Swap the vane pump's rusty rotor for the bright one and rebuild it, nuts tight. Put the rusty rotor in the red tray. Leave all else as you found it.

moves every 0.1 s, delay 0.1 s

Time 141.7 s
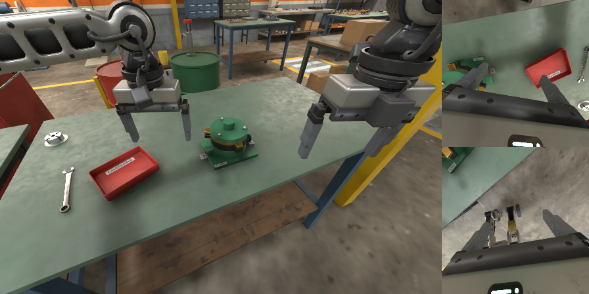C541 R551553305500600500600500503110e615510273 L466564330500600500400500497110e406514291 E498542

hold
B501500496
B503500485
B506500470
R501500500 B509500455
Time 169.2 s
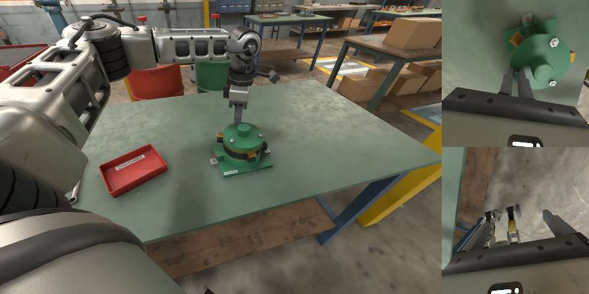C542 R587553260500600500582500443110e619510197 L513579363499600500493500400012e447521336 E534543

L502500500501443499500e501497500
L502500501501443500500
L501500501500442499500
L501500501501442499500e501496500
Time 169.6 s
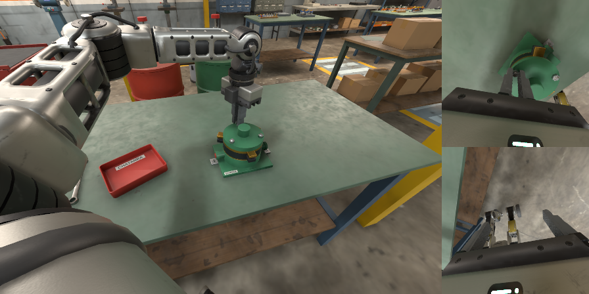C542 R587553260500600500582500443110e619510197 L514579363499600500572501430012e447520336 E534543

L501500501501443499500
L501500501501443499500
L501500501500443500500
L501500501500443500500
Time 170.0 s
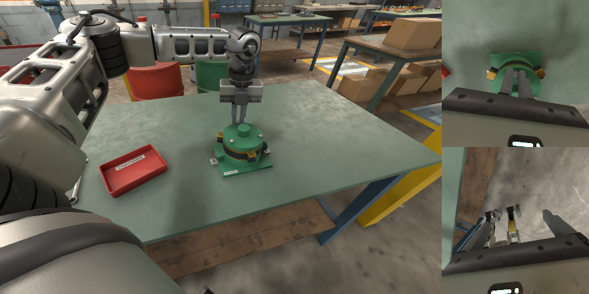C542 R587553260500600500582500443110e619510197 L514579363500600500599500510012e447519336 E534543

L501500501501442499500e500494499
L501500501501442499500
L501500501500443500500
L500500501500443500500
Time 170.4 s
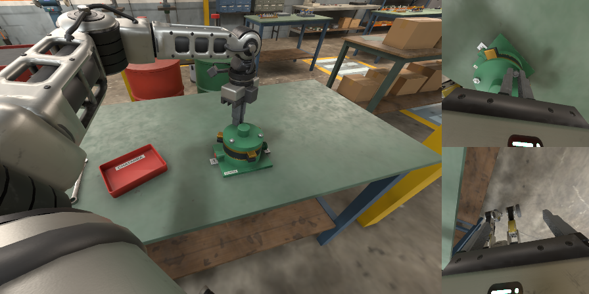C542 R587553260500600500582500443110e619510197 L514579363500600500556500583012e447518335 E534543

L500500501501447500500
L500500501500467500500
L500500500500488500500
hold
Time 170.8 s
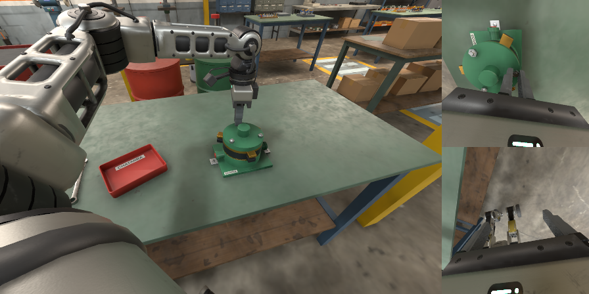C542 R587553260500600500582500443110e619510197 L514579363499600500497500600012e448517335 E534543

hold
L500500500500500500510
L500500500500500500508
L500500500500504500500
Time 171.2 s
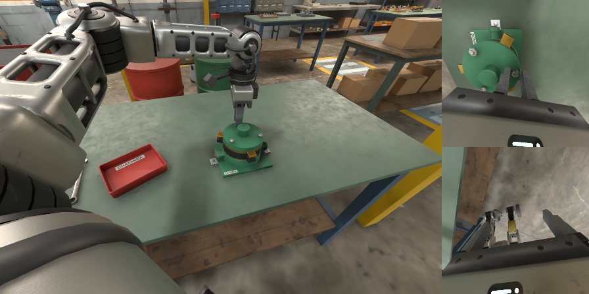C542 R587553260500600500582500443110e619510197 L514578363499600500497500600022e448517335 E534543

L500500500500525500500
L500500500500546500500
L500500500500555500500e500500500
L500500500500557500500
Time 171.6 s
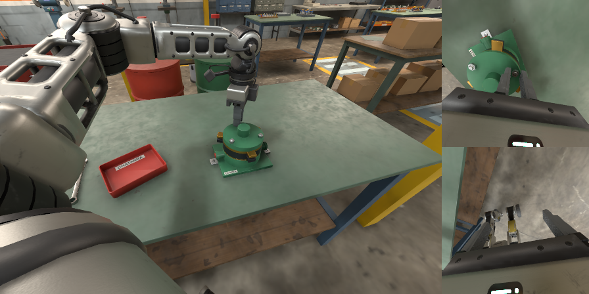C542 R587553260500600500582500443110e619510197 L514578363499600500542500591020e447518335 E534543

L500500500500557500500
L500501500500557500500
L500500500500558500500
L500500500500558501500
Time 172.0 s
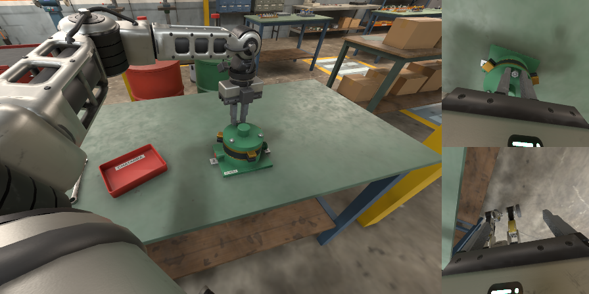C542 R587552260500600500582500443110e619510197 L514578363500600500597500526020e447519335 E534543

L500500500500557501500e501499500
L500500500500557500500
L500500500500557500500
L500500500500557500500
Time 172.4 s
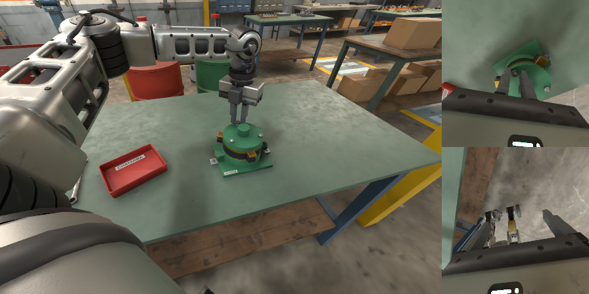C542 R587552260500600500582500443110e619510197 L514578363500600501582500443020e447519336 E534543

L500500500499557500500
L500500500500557501500
L500500501500558500500
L500500500500558500500e500499500
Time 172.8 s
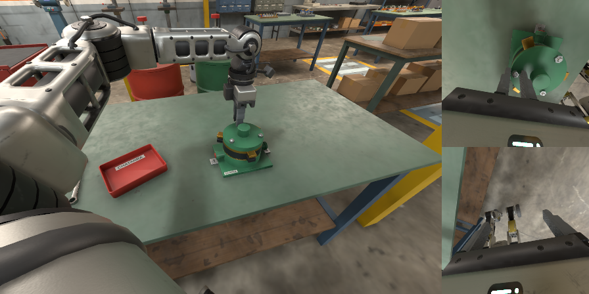C542 R587552260500600500582500443110e619510197 L514578363499600501509501400020e447521336 E534543

L499500500500557500500
L500500500500557500500
L500500500500557501500
L500500500500557501500
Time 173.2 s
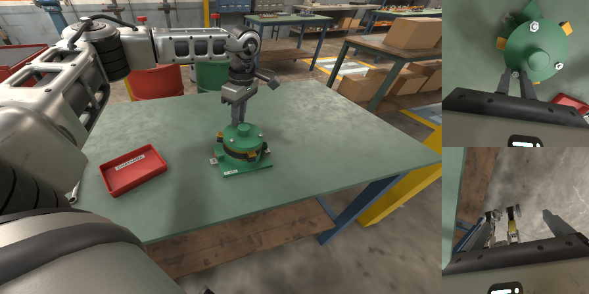C542 R587552260500600500582500443110e619510197 L514578363500600500429500429020e447521336 E534543

L500500500500557500500
L500500500499557500500e500499500
L500500500500558501500
L501500500500554500500
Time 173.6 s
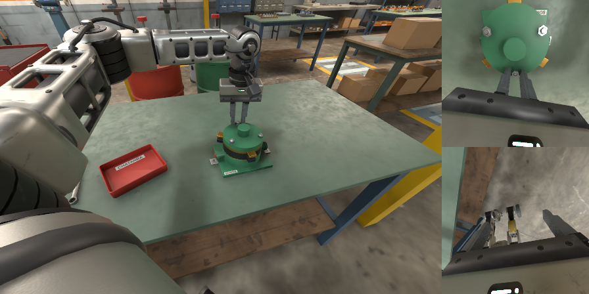C542 R587553260500600500582500443110e619510197 L514579363500600500400500509020e447523336 E534543

L500501500500533500500
L500501500500511500500
L500500500
hold
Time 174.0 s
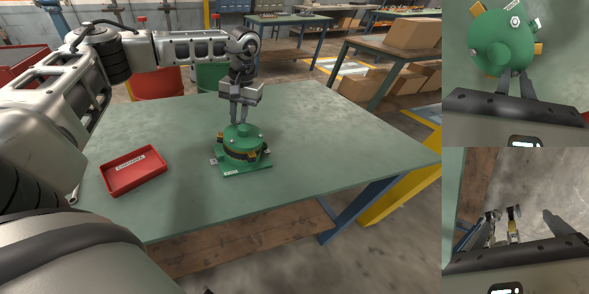C542 R587553260500600500582500443110e619510197 L514579363500600500412500548020e447523336 E534543

L500500500500500500480
hold
hold
hold
L500500500500496500500
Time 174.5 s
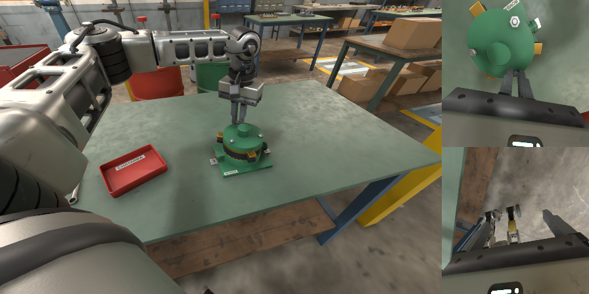C542 R587553260500600500582500443110e619510197 L514579363500600500412500548012e447523336 E534543

L500500500500476500500
L501500500500454500500
L501499500500445500500
L501499500500444500500e500495499
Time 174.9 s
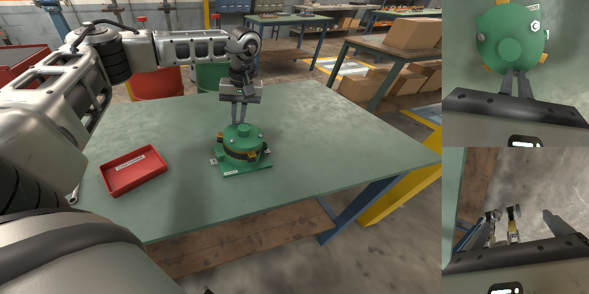C542 R587553260500600500582500443110e619510197 L514579363499600500400499503012e447523336 E534543

L501499500500443499500
L501499500501443499500
L501499500501443499500
L501500500500443499500
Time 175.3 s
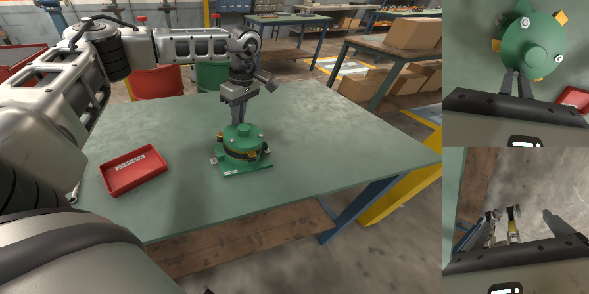C542 R587552260500600500582500443110e619510197 L513578363499600500433500426012e447522336 E534543

L501500500500443499500
L502500500500443500500e500495499
L502500500501443500500
L502500500501443499500
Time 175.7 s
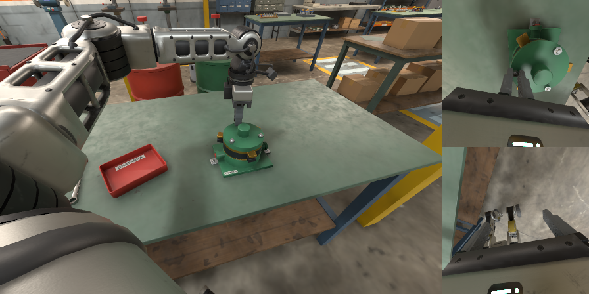C542 R587552260500600500582500443110e619510197 L513579363499600500513500401012e447521336 E534543

L502500501501443499500
L501499501500443499500
L501499501501443499500
L501499501501443499500e499494499
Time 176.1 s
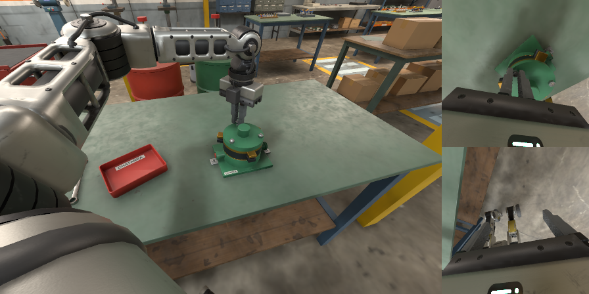C542 R587553260500600500582500443110e619510197 L513579363499600500584501446012e447520336 E534543

L501499501501443499500
L501499501501443500500
L501499501500443500500
L501499501500447499500
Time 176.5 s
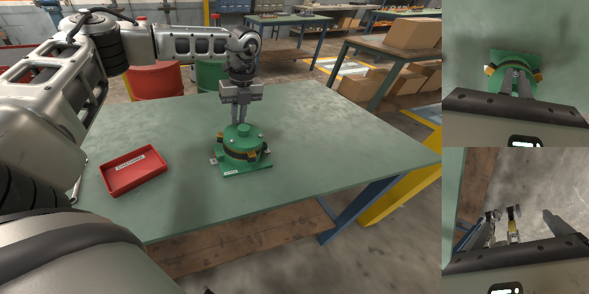C542 R587553260500600500582500443110e619510197 L514578363499600500596501529012e447519335 E534543

L501498501501467500500
L500496501
hold
L500499500500500499500
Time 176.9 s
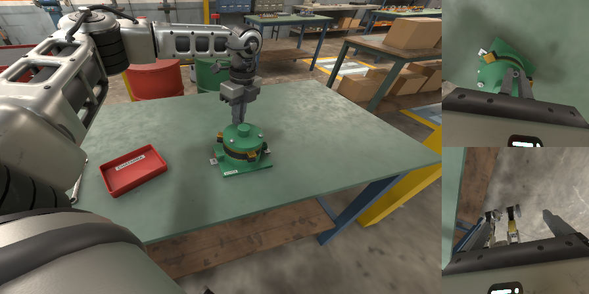C542 R587553260500600500582500443110e619510197 L514577363499600500577500564012e448518335 E534543

hold
hold
L500493500
L500485500500501500500
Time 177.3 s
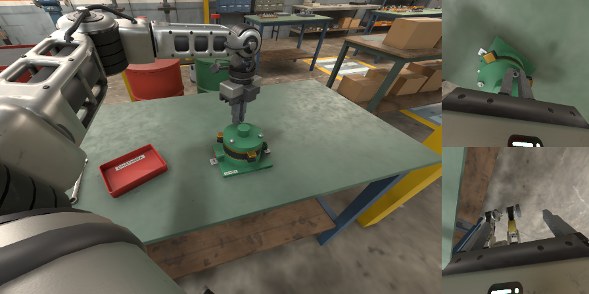C542 R587553260500600500582500443110e619510197 L514577363500600500576500564012e447518335 E534543

L498482497500507501500
L495483493500515501500
L489489486500527500500
L484495481499539500500e479498496
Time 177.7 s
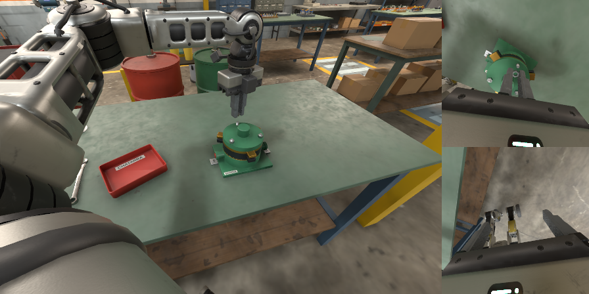C542 R587553260500600500582500443110e619510197 L512570360499600501586500551012e446516335 E534543

L482499478499546500500e477499495
L482502477500548500500
L482505477500548501500
L482508477499548501500
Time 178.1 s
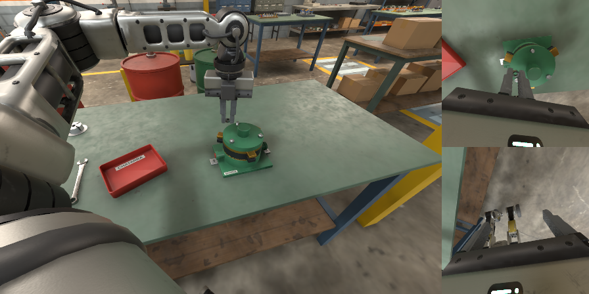C542 R587553260500600500582500443110e619510197 L504570351500600501599500483012e435516333 E534543

L482509477499549500500
L481511477500549500500
L482515477500549501500
L482520477499548501500e482507492
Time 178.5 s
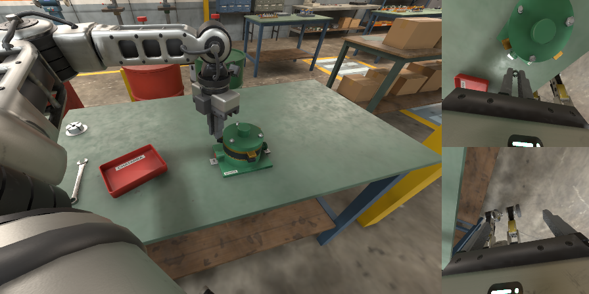C542 R587553260500600500582500443110e619510197 L496574341500600501561501421012e426520330 E534543

L482529478499548500500e482509491
L482535478500548500500e482513491
L483539479500545500500e485515492
L486538482499539500500e487512493
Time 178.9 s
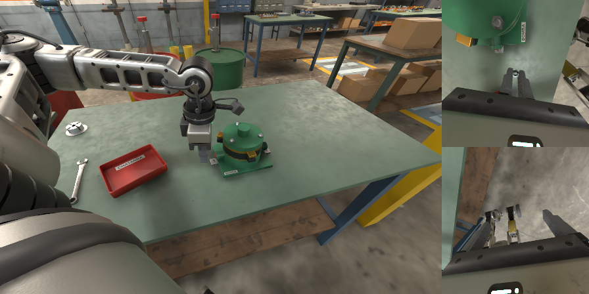C542 R587553260500600500582500443110e619510197 L488588331500600501493501400012e418524326 E534543

L491534489499524500500
L496528496500509500500
L499519499
L500511500
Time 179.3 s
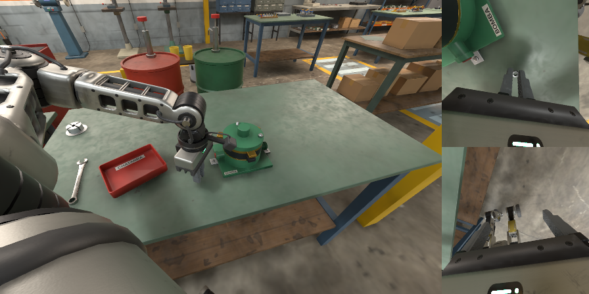C542 R587553260500600500582500443110e619510197 L485602327500600500463500407012e415529325 E534543

L500505500
hold
L500500500
hold
L500500500500500500510
hold
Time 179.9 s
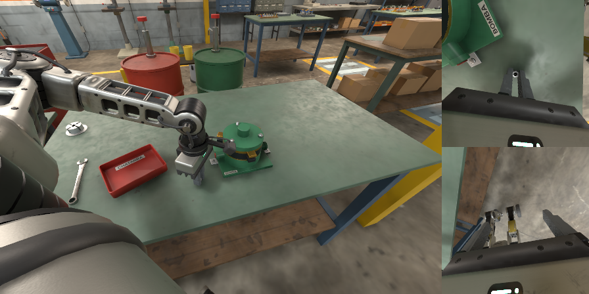C542 R587553260500600500582500443110e619510197 L485604327500600500464500407012e415530325 E534543

hold
hold
L500499500
L500492500
L501483501500501500500
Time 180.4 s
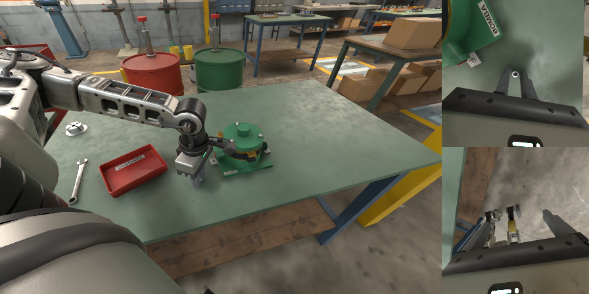C542 R587553260500600500582500443110e619510197 L485604326500600500464500407022e415530325 E534543

L504472503500509500500
L508464505500520500507
L514461509500534501500
L519462512500544501500e519484510
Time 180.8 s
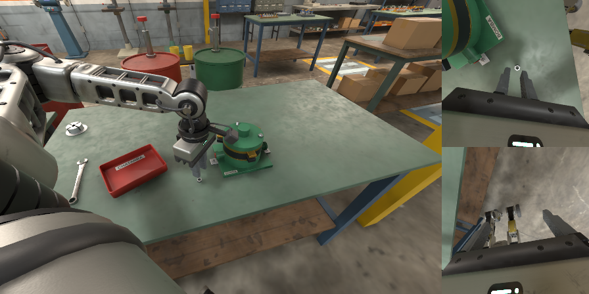C542 R587553260500600500582500443110e619510197 L486592328500600500450500413030e415527325 E534543

L520465513500547500500e519484509
L519469513500547500493e518488508
L519477513500547500500e520491508
L520485513500548501500e520492508
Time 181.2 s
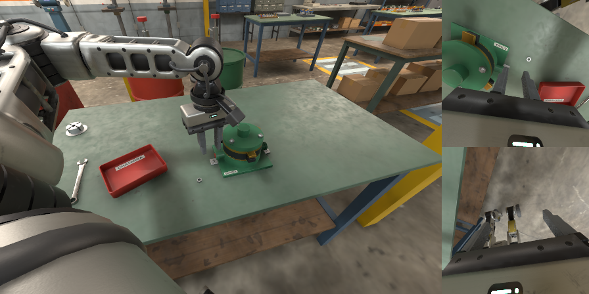C542 R587553260500600500582500443110e619510197 L495576333500600501406500465025e423521329 E534543

L520489513500549501500e521495508
L520491513500549500500e520497507
L517493511500544500500e519498506
L514495510500536500500e514497504
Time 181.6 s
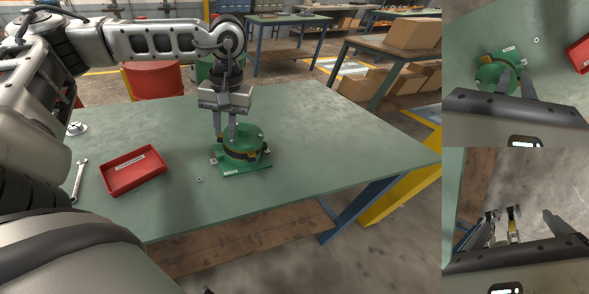C542 R587552260500600500582500443110e619510197 L504570339500600500407499537022e432518332 E534543

L509502507500524500500e510501503
L505507503500513500500e505504502
L502506501e502503501
hold
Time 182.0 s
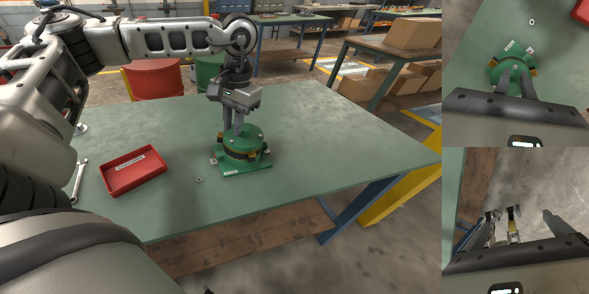C542 R587553260500600500582500443110e619510197 L508571342499600500429500570022e437519333 E534543

L500501500500500500500
hold
hold
L499505500
L499511500500499500500
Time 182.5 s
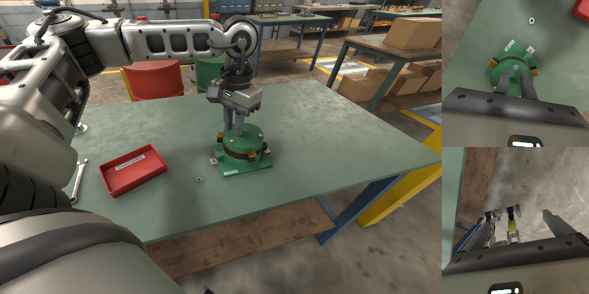C542 R587553260500600500582500443110e619510197 L508572342500600500429500571022e437519334 E534543

L499515500
L500516500
L500513500
L500509500
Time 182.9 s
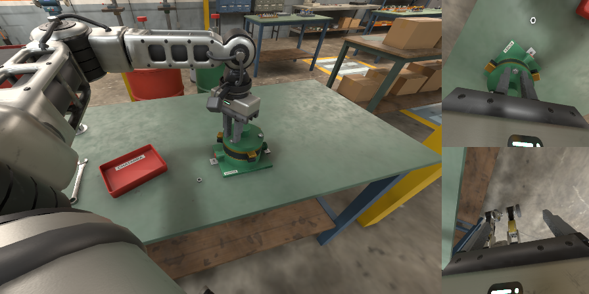C542 R587553260500600500582500443110e619510197 L508577342499600500429500570022e437521334 E534543

L500504500
hold
hold
L500500500500500500478
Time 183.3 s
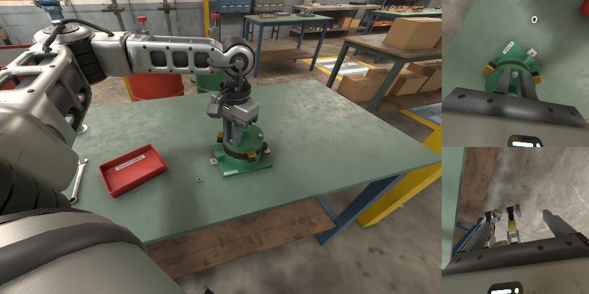C542 R587553260500600500582500443110e619510197 L508580342500600500429500570022e437522334 E534543

hold
hold
hold
L500500500500487500500
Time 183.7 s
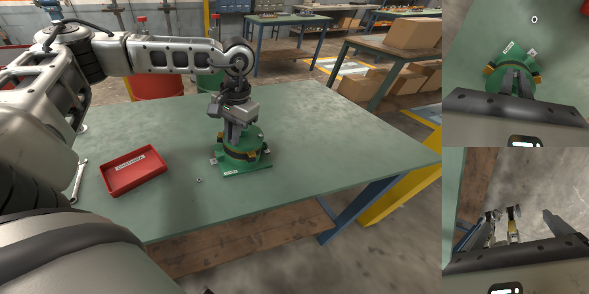C542 R587553260500600500582500443110e619510197 L508580342500600500429500570012e437522334 E534543

L500500500500464499500
L500500500500448499500e499495499
L500500500500443500500
L500500500500442500500
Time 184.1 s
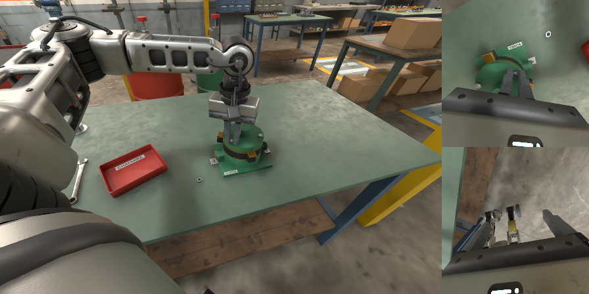C542 R587552260500600500582500443110e619509197 L508580342500600500402500520012e436521334 E534543

L500500500500443500500
L500500500500443500500
L500500500500442500500e501497500
L501500500500442500500
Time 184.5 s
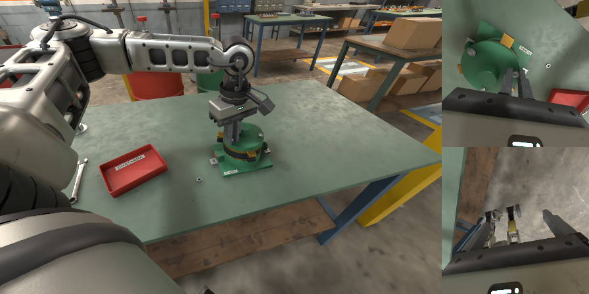C542 R587552260500600500582500443110e619510197 L508580342500600500422500437012e436521334 E534543

L501500500500443500500
L501500500500443499500
L501500500500443499500e499496499
L501500501500443500500
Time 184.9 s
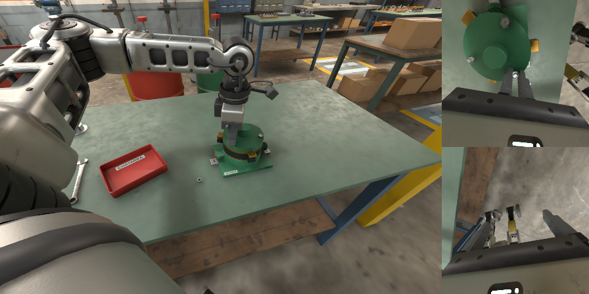C542 R587553260500600500582500443110e619510197 L508580342500600500498500400012e437521334 E534543

L501500501500442500500
L501500501501442500500
L501500501501442500500e501496500
L501500501501443500500
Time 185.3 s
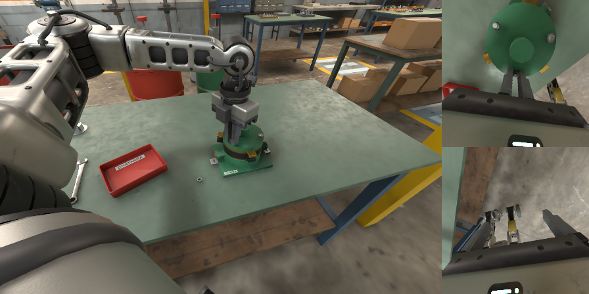C542 R587552260500600500582500443110e619510197 L508580342500600500576500435012e437519334 E534543

L501500501500443499500
L500500501500442499500
L500500501500442500500e500495499
L500500501500443500500
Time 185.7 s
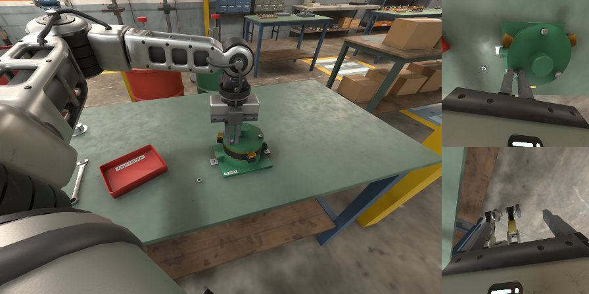C542 R587553260500600500582500443110e619510197 L508580342500600500599500516012e437519334 E534543

L500500501501443500500
L500500501500442500500
L500500501500442500500
L500500501500456500500e501494499
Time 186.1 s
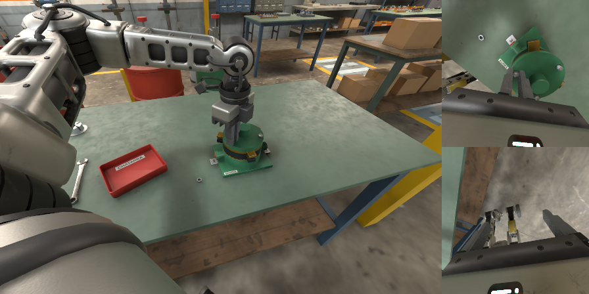C542 R587553260500600500582500443110e619510197 L508580342500600500551500586012e437517333 E534543

L500500501500479500500
hold
hold
L500500501500500500510
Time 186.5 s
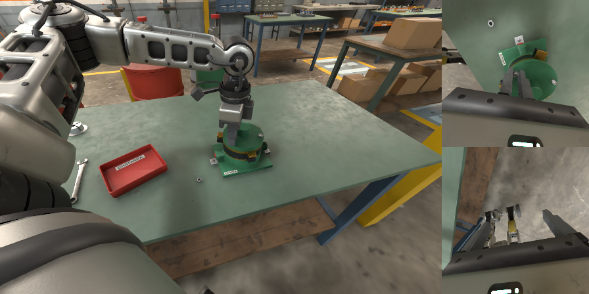C542 R587553260500600500582500443110e619510197 L508579342500600500523500597012e437515333 E534543

L500500501500500500508
hold
hold
L500500499500505500500
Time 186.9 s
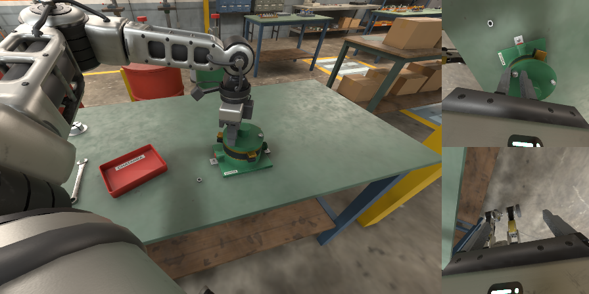C542 R587553260500600500582500443110e619510197 L508579342500600500523500597020e437515333 E534543

L500500499500525500500
L500500500500546500500
L500500500500555500500
L500500500500557500500
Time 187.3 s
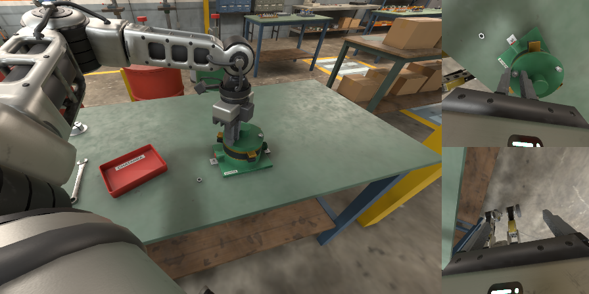C542 R587553260500600500582500443110e619510197 L508579342500600500565500576020e437516333 E534543

L500500500501557500500
L500500501501557500500e500500500
L500500500500557500500
L500500500500557500500
